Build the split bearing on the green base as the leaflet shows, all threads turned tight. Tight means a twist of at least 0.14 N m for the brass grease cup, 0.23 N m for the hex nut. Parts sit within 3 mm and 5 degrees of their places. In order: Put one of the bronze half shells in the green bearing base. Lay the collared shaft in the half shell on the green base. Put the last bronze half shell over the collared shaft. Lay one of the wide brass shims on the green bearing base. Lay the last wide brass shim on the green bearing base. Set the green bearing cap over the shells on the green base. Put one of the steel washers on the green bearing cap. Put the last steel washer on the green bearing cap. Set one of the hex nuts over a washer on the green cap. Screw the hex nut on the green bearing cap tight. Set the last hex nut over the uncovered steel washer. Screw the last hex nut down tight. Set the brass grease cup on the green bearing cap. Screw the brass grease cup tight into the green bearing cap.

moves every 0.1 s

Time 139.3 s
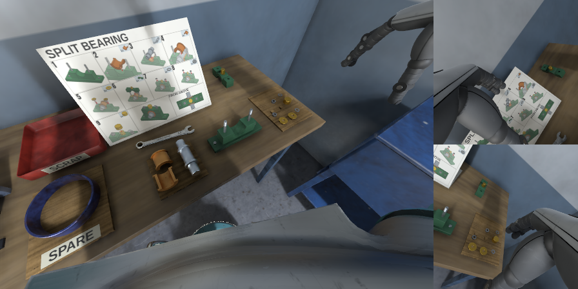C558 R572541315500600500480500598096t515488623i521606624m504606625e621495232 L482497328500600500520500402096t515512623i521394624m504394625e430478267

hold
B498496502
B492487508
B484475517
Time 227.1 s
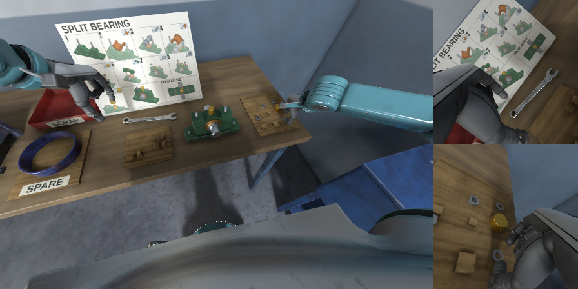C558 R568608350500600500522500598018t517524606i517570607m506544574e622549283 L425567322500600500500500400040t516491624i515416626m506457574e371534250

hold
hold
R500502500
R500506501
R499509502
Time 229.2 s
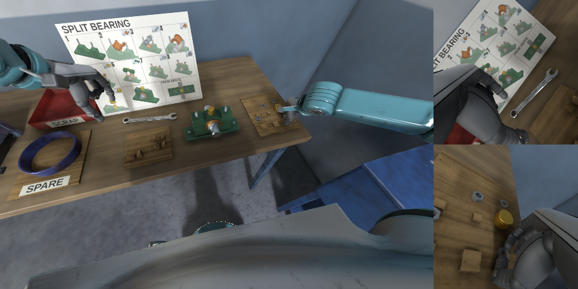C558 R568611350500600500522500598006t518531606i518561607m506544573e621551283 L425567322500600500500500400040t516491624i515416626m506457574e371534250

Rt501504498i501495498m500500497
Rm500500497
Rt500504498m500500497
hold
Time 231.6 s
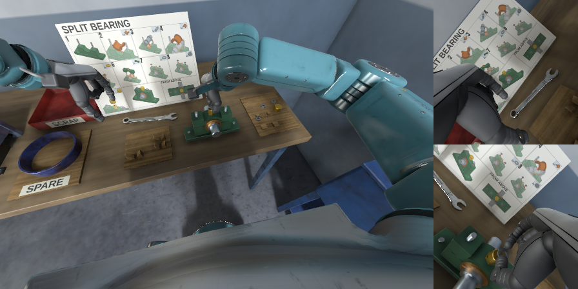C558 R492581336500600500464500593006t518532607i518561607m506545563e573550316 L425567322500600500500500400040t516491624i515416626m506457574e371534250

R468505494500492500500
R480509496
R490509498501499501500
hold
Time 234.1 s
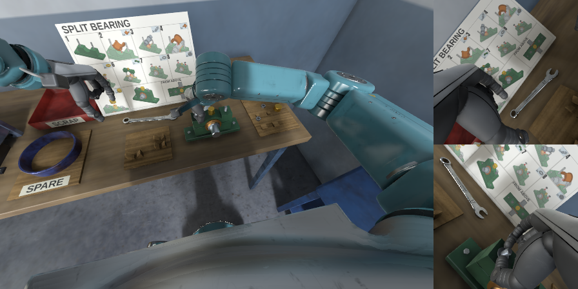C558 R482590334500600500457500590006t518532607i518561607m506545563e566555316 L425567322500600500500500400040t516491624i515416626m506457574e371534250

Rt500501500i500499500
Rt500499500i500501500
Rt500498500i500502500
Rt500497500i500503500
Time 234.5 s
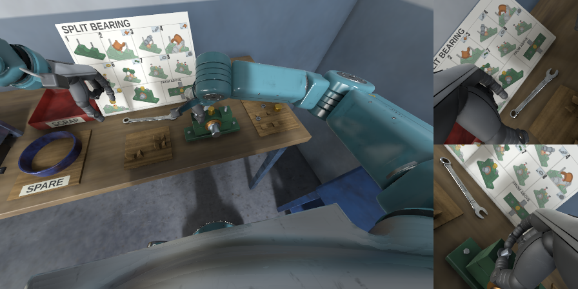C558 R482590334500600500457500590008t517530607i518562608m506545563e566555316 L425567322500600500500500400040t516491624i515416626m506457574e371534250

Rt500495500i499506500m500499505
Ri499506500m500499506
Rm500500506
R501499500t500499500m500500506
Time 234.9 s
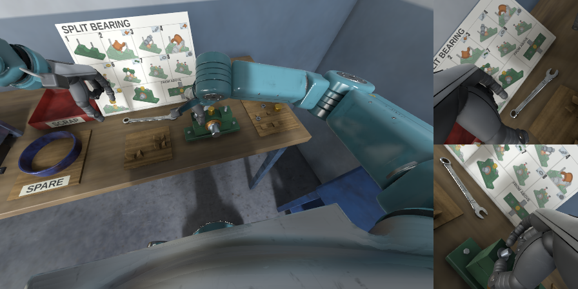C558 R482589334500600500457500590015t517526607i517568608m506544569e566555316 L425567322500600500500500400040t516491624i515416626m506457574e371534250

R502490501i500501500m500500505e501491502
R505481503t500498500i500502500
R517479510500498500500i500501500m500500502
R531483517500497500500
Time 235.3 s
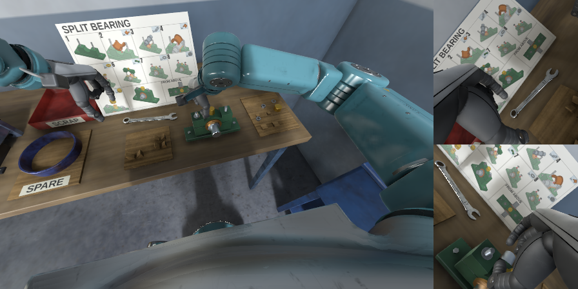C558 R488582337500600500456500590018t517524607i517570608m506544574e569551317 L425567322500600500500500400040t516491624i515416626m506457574e371534250

R541490522500496500500
R545497524500496500500
R546501525500496500500
R546502525500496500500e541495483
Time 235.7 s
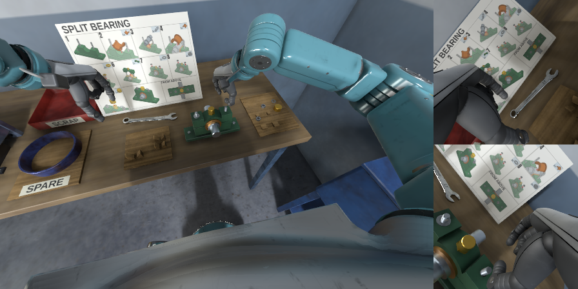C558 R507581347500600500450500587018t517524607i517570608m506544574e587550312 L425567322500600500500500400040t516491624i515416626m506457574e371534250

R546504525500496500500
R545506524500496500500
R544511524500496500500
R544514524500497500500
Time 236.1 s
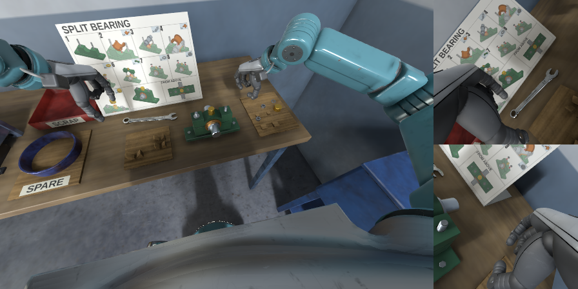C558 R526585358499600500445500584018t517524607i517570608m506544574e601549304 L425568322500600500500500400040t516491624i515416626m506457574e371534250

R544517523500497500500
R543520523500496499500
R542521523500496499500
R542521523500496500500
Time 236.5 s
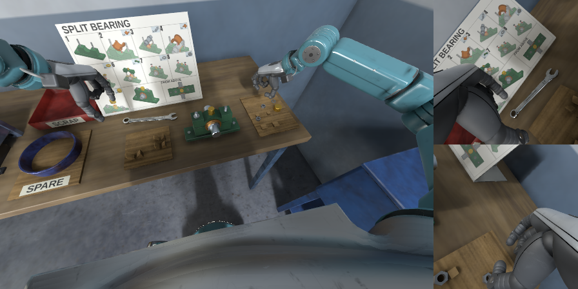C558 R544593368500600499441500581018t517524607i517570608m506544574e609550298 L425568322500600500500500400040t516491624i515416626m506457574e371534250

R541520522500496500500
R539520521501497500500
R531521517501497500500e502501498
R522521512e499503501
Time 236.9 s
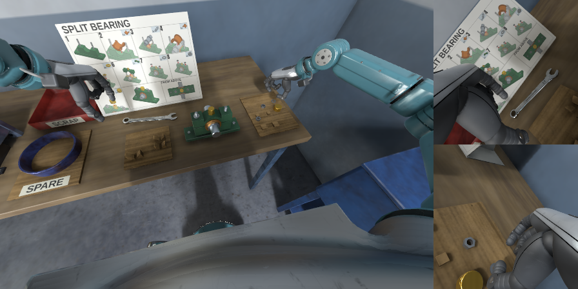C558 R559602376499600500437500578018t517524607i517570608m506544574e611552296 L425567322500600500500500400040t516491624i515416626m506457574e371534250

R513520507
R505518503
R501510501
R500504500
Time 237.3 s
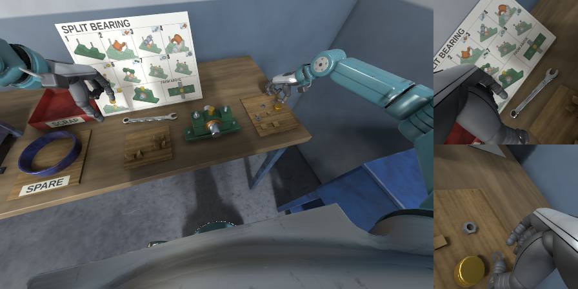C558 R561608377500600500437500578018t517524607i517570608m506544574e610554296 L425567322500600500500500400040t516491624i515416626m506457574e371534250

hold
hold
R500500500500499500500
R500503499500495500500
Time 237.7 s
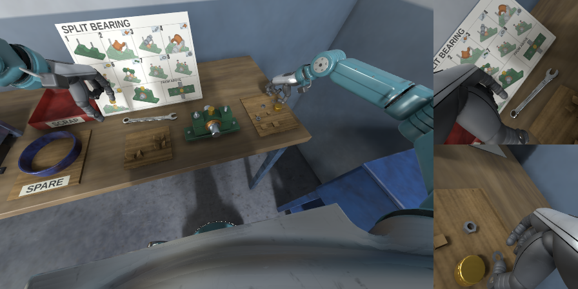C558 R562608377500600500436500577018t517524607i517570608m506544574e610554296 L425567322500600500500500400040t516491624i515416626m506457574e371534250

R500507499500491499500
R500509499500493500500
R500508500
R500505500
